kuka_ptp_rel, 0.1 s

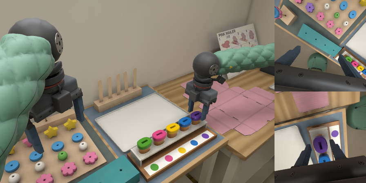R joints 69 64 -73 120 -99 92 -14, 659 -334 98, 0 1 -100, -92 39 0, 54. L joints 93 34 -83 89 92 -99 56, 858 124 274, 0 0 -100, 0 -100 0, 110. Torso joints 688. Camera 519 324 601, 45 -71 -54, -85 -53 -1

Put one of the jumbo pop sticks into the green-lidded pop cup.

R: PTP_REL {A1 0.69, A2 -0.22, A3 0.26, A4 -0.03, A5 0.45, A6 1.12, A7 -0.33}
